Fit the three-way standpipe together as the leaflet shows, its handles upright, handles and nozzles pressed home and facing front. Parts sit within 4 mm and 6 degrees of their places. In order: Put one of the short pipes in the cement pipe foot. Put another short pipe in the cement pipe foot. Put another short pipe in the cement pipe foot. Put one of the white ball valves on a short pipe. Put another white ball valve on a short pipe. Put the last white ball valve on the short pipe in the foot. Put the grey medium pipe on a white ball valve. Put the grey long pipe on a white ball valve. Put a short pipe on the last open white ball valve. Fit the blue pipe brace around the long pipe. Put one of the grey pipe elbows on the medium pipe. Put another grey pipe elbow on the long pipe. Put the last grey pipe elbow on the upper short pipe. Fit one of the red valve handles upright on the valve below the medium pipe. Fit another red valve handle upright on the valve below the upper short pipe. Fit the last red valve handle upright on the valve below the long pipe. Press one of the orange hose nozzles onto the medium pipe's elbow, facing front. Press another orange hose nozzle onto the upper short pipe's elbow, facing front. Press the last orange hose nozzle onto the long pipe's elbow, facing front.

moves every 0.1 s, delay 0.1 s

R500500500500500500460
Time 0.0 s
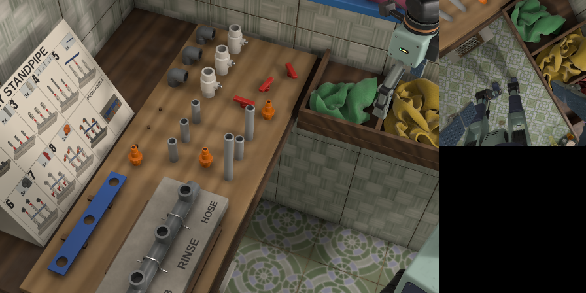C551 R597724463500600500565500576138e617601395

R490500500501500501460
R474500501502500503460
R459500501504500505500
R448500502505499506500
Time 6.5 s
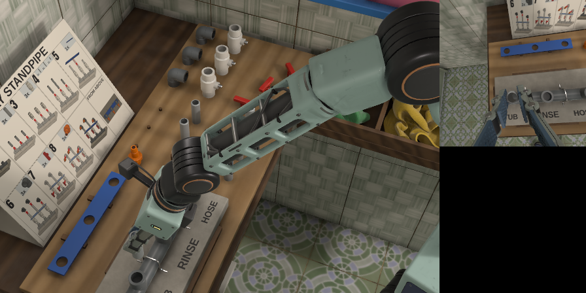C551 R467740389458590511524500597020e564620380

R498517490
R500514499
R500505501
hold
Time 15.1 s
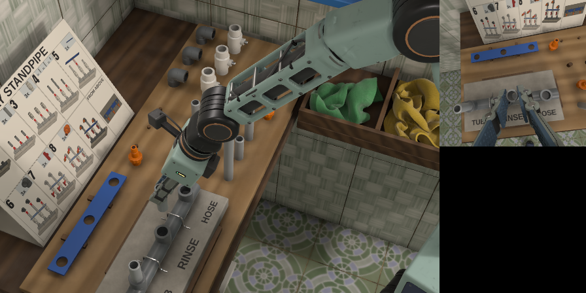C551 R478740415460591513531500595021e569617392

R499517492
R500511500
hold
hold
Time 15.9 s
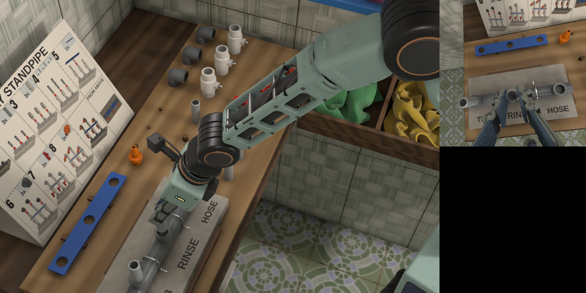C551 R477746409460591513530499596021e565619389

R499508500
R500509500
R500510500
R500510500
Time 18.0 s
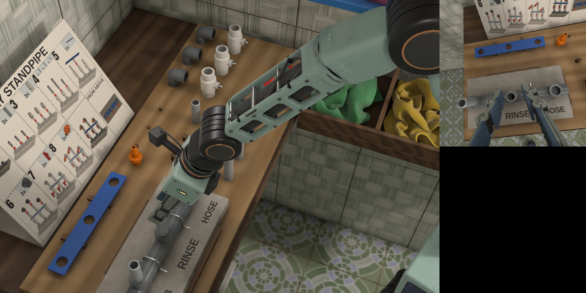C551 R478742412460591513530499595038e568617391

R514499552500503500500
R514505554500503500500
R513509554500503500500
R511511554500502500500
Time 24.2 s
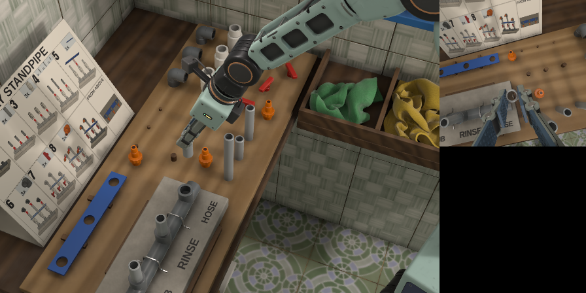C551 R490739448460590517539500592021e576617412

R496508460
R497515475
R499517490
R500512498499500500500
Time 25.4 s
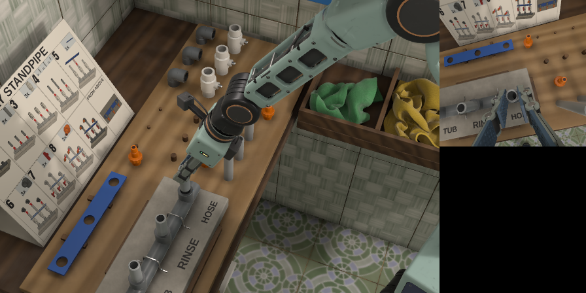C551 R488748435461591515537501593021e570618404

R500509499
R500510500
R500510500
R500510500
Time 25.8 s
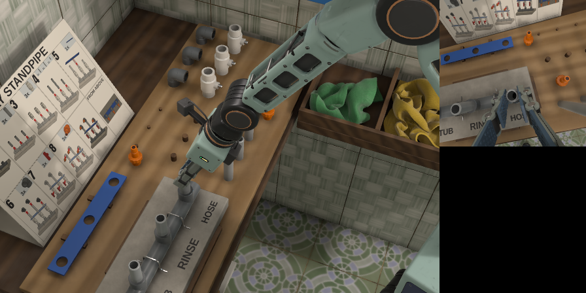C551 R488752434461591515537501593021e568620405

hold
R500502500
hold
hold
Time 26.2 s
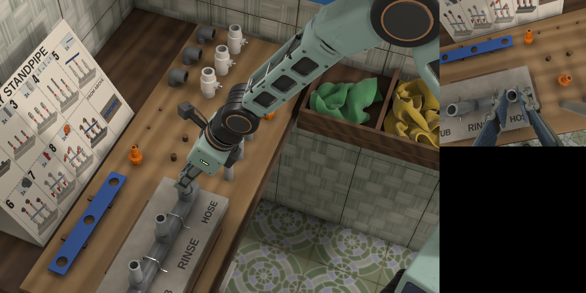C551 R488754434460590515537501593021e566621405

R500501500500500500517
hold
hold
hold
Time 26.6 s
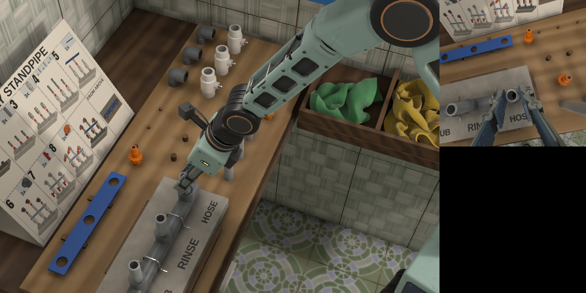C551 R488754434460590515537501593033e566621405

hold
hold
R500492500
R500478500
R501466506500502500500
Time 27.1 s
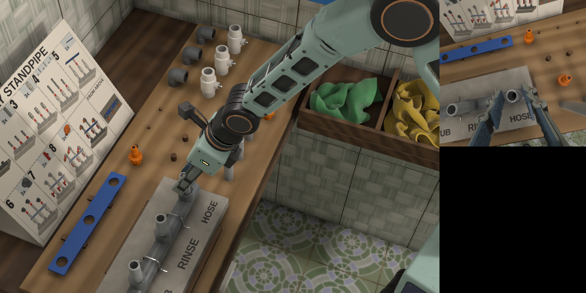C551 R488753434460590515537501593038e567620405

R501460516500504500500
R503463529500506500500
R505470541500508500500
R507478548500509499518
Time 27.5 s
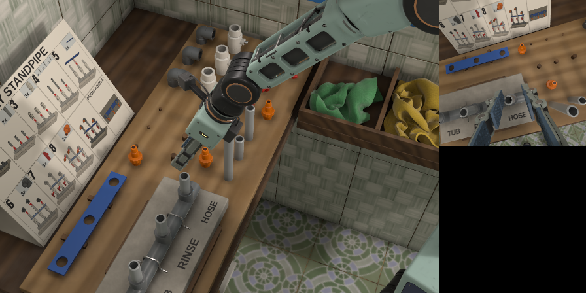C551 R489736443461590518543501590038e577614405

R509482550500509499500
R509484551500509500500
R508484551500510500500
R507485551500512500500
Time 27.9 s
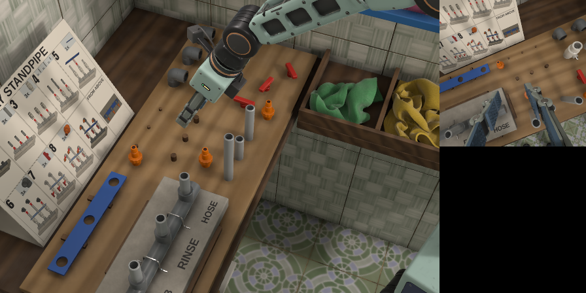C551 R493728462464591522554501584056e579614410

R506486552501512500500
R506487552501512500500
R505487550501513500500
R504489542501511500500
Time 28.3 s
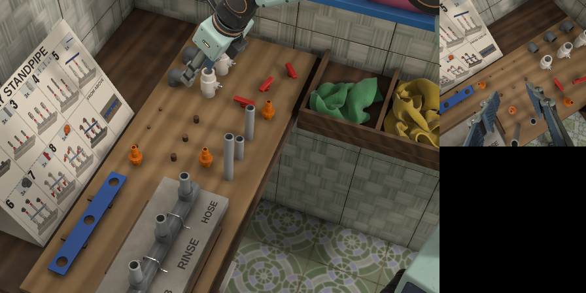C551 R497722485469591528568500573056e578617416

R503491531501508500500
R502494519500505500500
R501498507
hold
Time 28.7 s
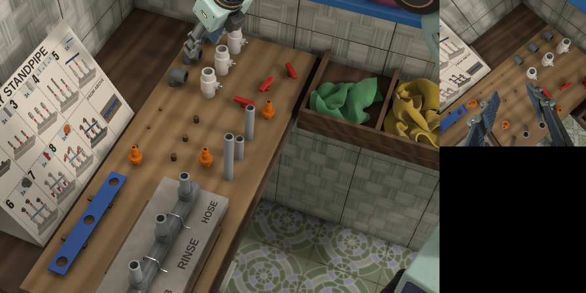C551 R498718499473591532577500564056e575621421

hold
hold
R500501500
R500505500e501505500
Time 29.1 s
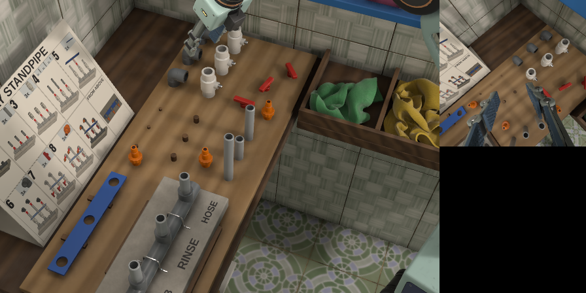C551 R498718499473591532577500564056e575620420

R500511500e501511500
R500516500e501516500
R500520500e500519500
R500525500e499522500
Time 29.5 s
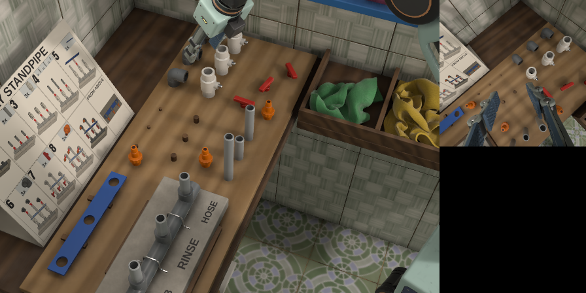C551 R498724499473591532577500564056e575625420

R500526500e499522501
R500523500e500521500
R500520500e500521500
R500520500e500521500
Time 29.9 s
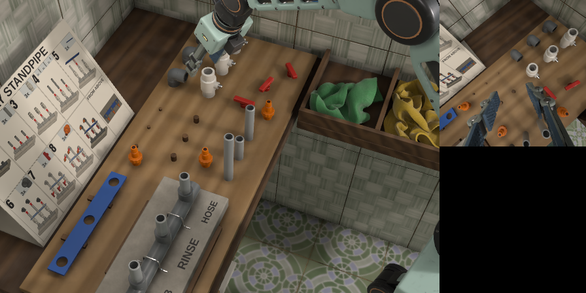C551 R499735499473591532577500564056e575634421

R500519500e501520499
R500521500e500521500
R500520500e500520500
R500521500e500520500
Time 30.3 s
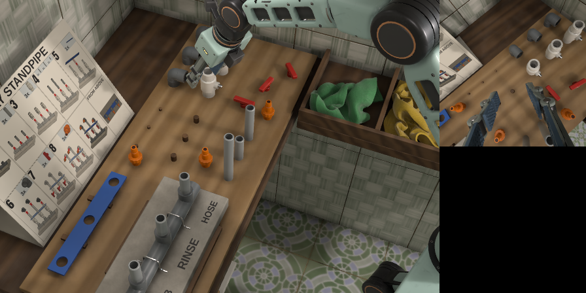C551 R498744499473591532577500564056e575643421

R500519500e501520500
R500520500e500521500
R500520501e500521499
R500521500e500521500
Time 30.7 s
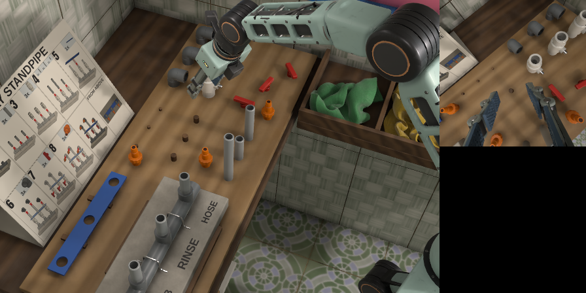C551 R499753499473591532577500564056e575652421

R500520500e501520500
R500520500e501520500
R500520500e500520500
R500518500e500519499
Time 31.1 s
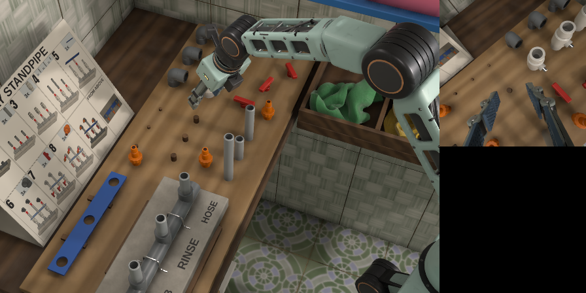C551 R498763499473591532577500564056e575664421

R500515500e501518498
R500509500e502513499
hold
hold
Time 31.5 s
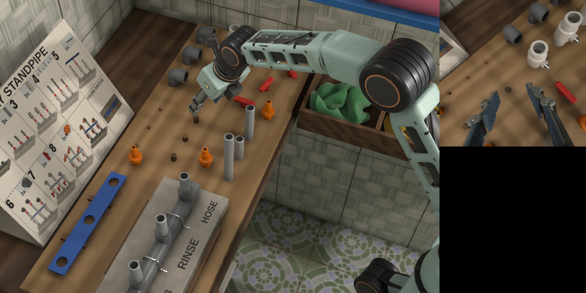C551 R498767499473591532577500564056e575669420

hold
hold
hold
R498490506500501500500
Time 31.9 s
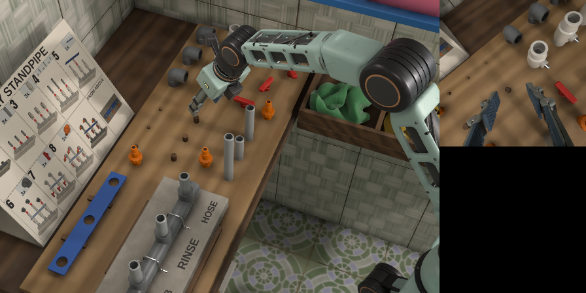C551 R498767499473591532577500564056e576669420

R497478514500503500500
R498471523500505500500
R499473530500507500500
R504490534501508500500
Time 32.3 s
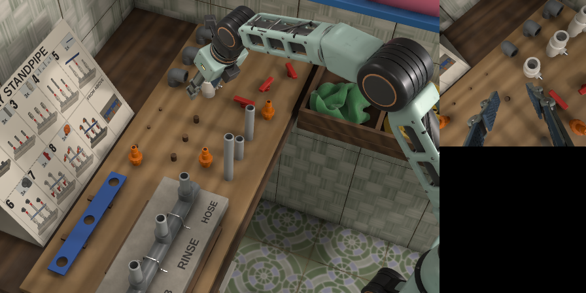C551 R498757507475591534580500560056e575670422

R509507534501508500500
R510513528500506501500
R507510518500503501500
R503505508501501500500
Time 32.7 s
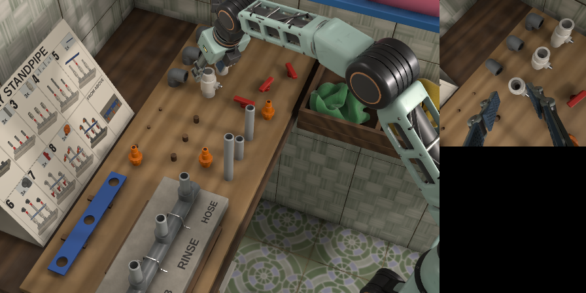C551 R501759519478591536586500551056e572676428

R500502502501501500500
hold
hold
R500510504
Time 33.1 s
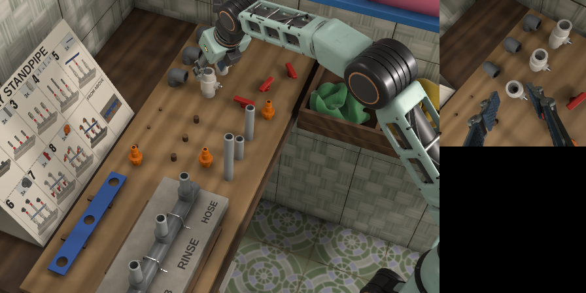C551 R502760520479590537587500550056e572677429

R499520507
R498526508
R497524506
R497519504
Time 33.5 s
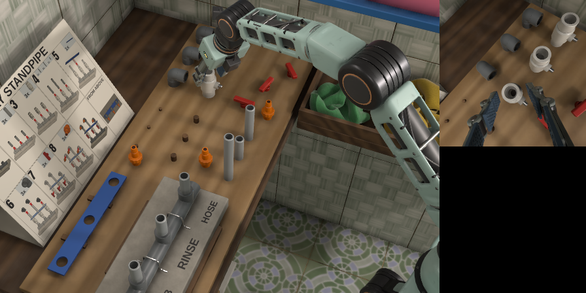C551 R501768523479591537586500550056e570680432

R498513502
R499506501
hold
R500500500
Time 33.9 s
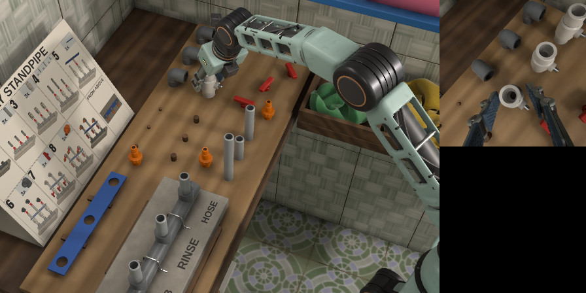C551 R501773524479590537586500550056e569683434

R500499500500500499460
R500500500500500499460
R500501500500500500460
R500500500500500500460
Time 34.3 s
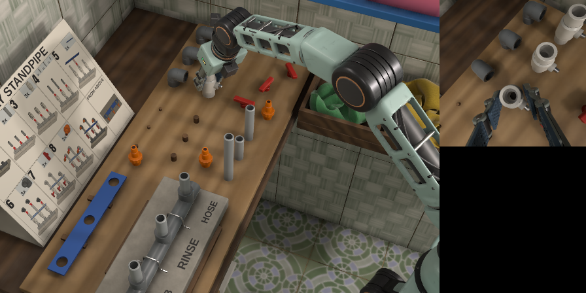C551 R500773524479591537586499550039e568683434

R500500500500500500490
R500500500500500500490
R500500500500500500490
R500500500
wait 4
R500486500
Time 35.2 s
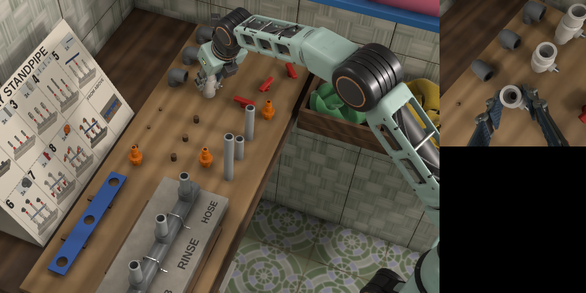C551 R501773524479591537586499550038e568683434

R500472498
R499462488
R497463477
R495466465
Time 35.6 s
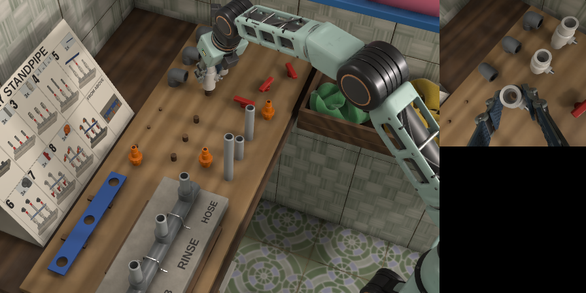C551 R500763522479591537586500550038e570679431

R494471458
R494475455
R495478454
R494479453
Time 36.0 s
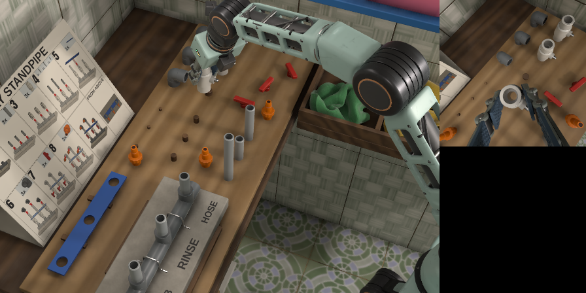C551 R498750505479590537586499550038e574669418

R494479452
R494481452
R493482451
R493483451
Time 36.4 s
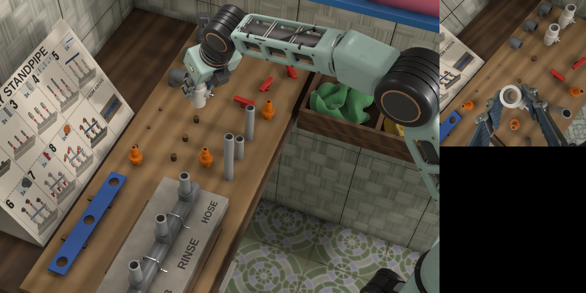C551 R494740482479590538587499550038e579660403

R494484451499499499500
R494484452
R494485451
R495487450
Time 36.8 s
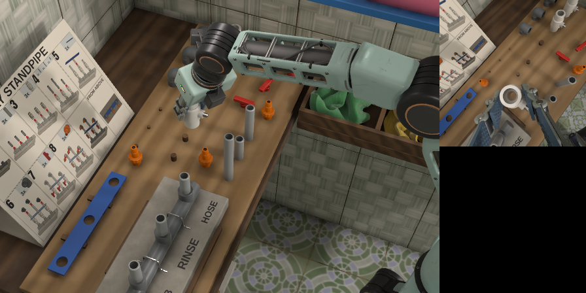C551 R491734463479591537586499551038e583657397

R495490450
R496499451
R497508457
R499515473
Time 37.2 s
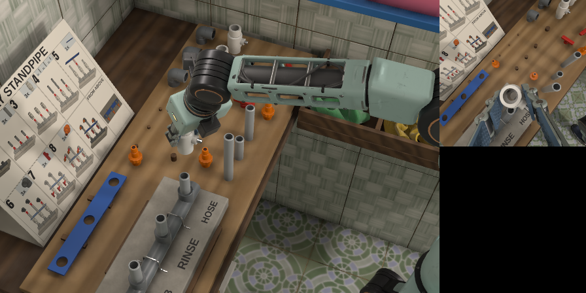C551 R489730442479591537586499551038e587655390

R499516488
R500511497
R500504499
hold
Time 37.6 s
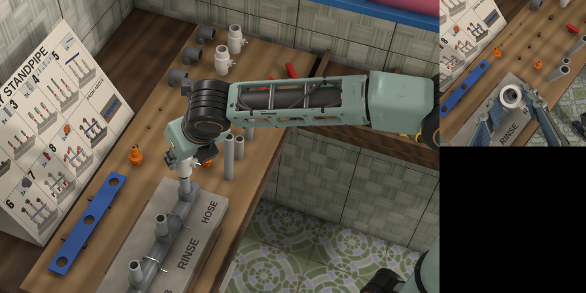C551 R488736434479591537586499551038e586655388

hold
R499505501
R499509501500501500500
R499510501
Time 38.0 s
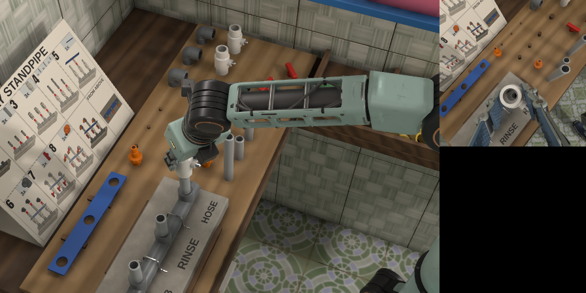C551 R488737434479591537586499551038e586655388

R500508500
R500508500
R500509499
R500510499
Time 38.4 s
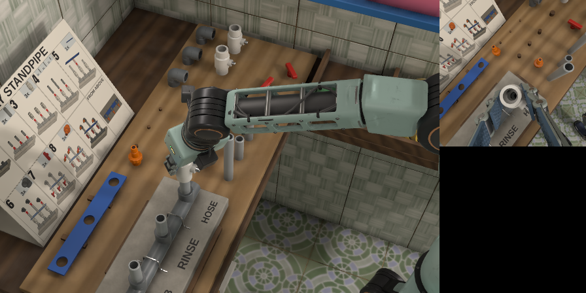C551 R488741434480591537587499550038e585656388

R500510500
R500506500
hold
hold
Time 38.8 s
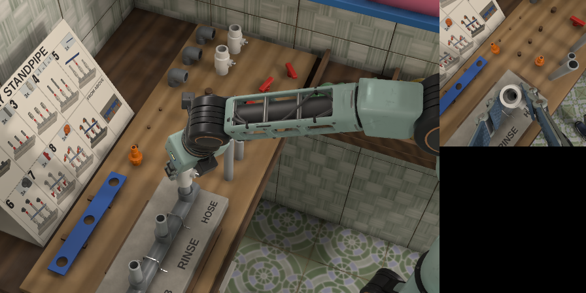C551 R488744434480591537587499550038e584656388

R500501500500500500517
hold
R500501500
hold
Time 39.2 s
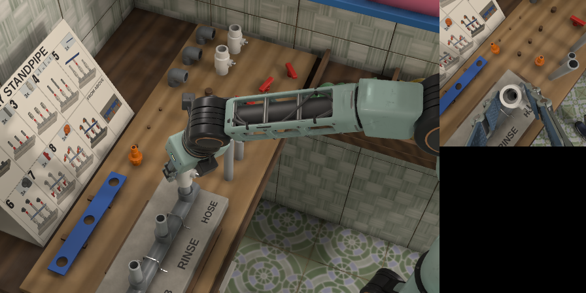C551 R488745434480591537587499550055e584656388

hold
hold
R500493500
R500481500
R500469500
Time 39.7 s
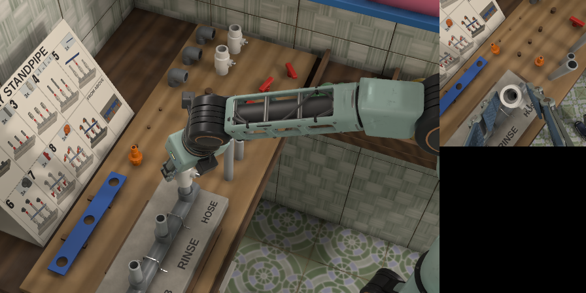C551 R488743434480591537587499550056e584656388

R500462500
R500465500
R500474500
R500485500
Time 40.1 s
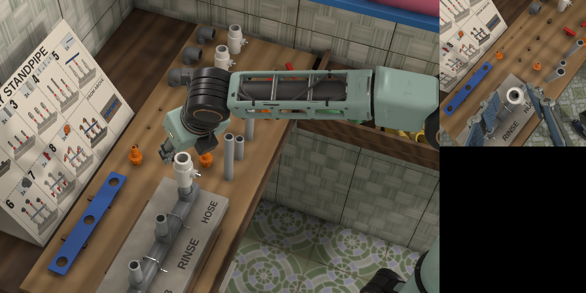C551 R488728434479591537587499550056e587655388

hold
R500499501
R500500501
hold
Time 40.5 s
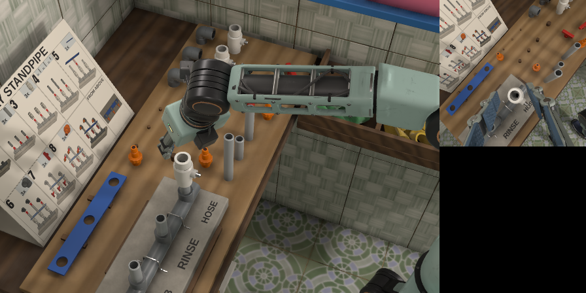C551 R488725434480591537587499550056e588655388

B496502500
B486509500
B474517500
B467521501
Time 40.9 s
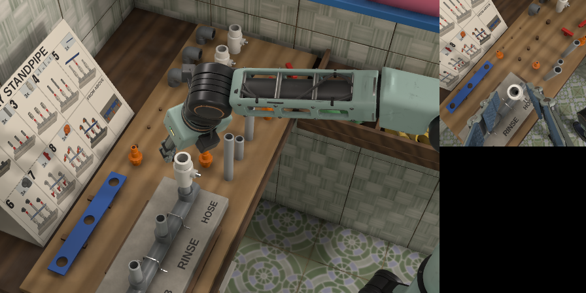C551 R489725430480591537587499550056e588655386

B468519501
R500500500 B479512500
hold
hold
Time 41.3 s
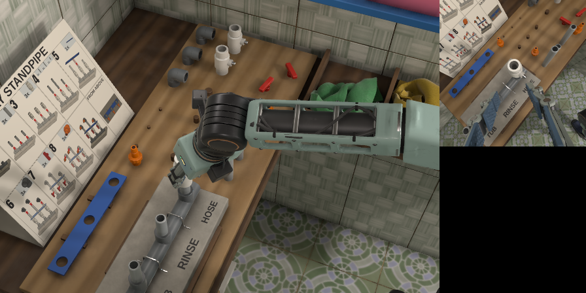C551 R494725417479590537587499550056e593655372

hold
hold
hold
R503499515501500501500
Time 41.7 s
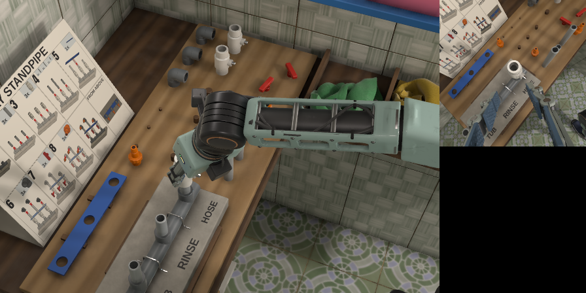C551 R493725418480591537587499550056e593655372

R506497531502500501500
R509496545503500501500
R509497550503500502500
R510498553503500502500
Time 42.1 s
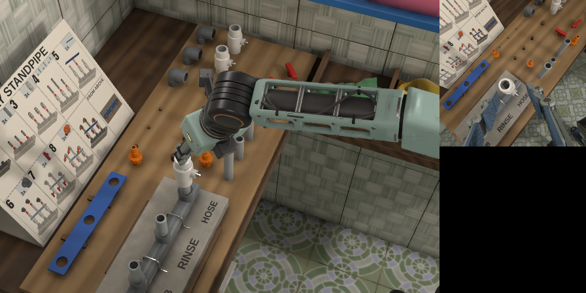C551 R496724432478589540587499550056e594654374

R509500554503500503500
R507504553503500502500
R508507554504500502500
R506511552504500502500
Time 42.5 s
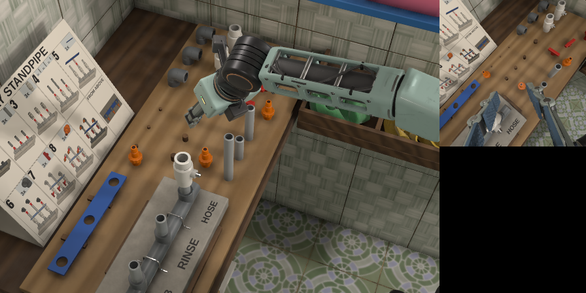C551 R501725455476587543587499550056e593655380

R506515552503500502500
R505518550503500502500
R505520550504500503500
R506521549505500503500
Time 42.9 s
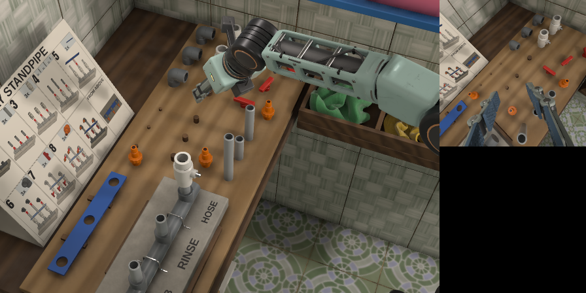C551 R504733480473584548586499550056e588659390

R506522549505500503500
R506522548504500503500
R506523549504501503500
R506523549505500503500
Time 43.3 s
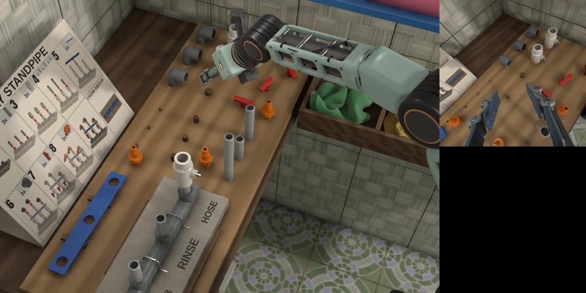C551 R507741499470580552587500550056e585663398

R505523548505500503500
R506523548505500503500
R506523548505500503500
R505522546504500503500
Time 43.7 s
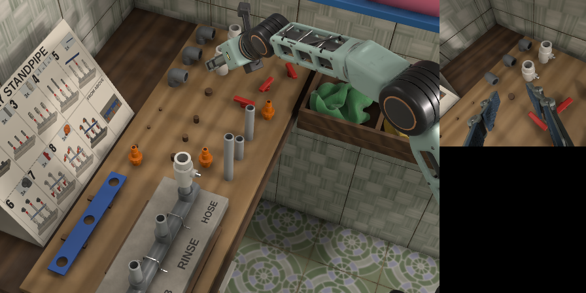C551 R510752520468575557587499550056e582672411

R505521543504500503500
R504517535504500502500
R503511523503500502500
R500504510
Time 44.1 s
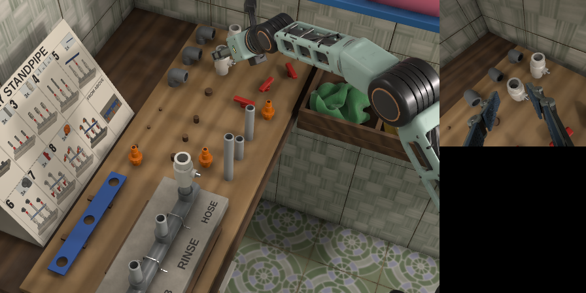C551 R513760537466571561587499550056e582682423

hold
R499499500
hold
R499502501
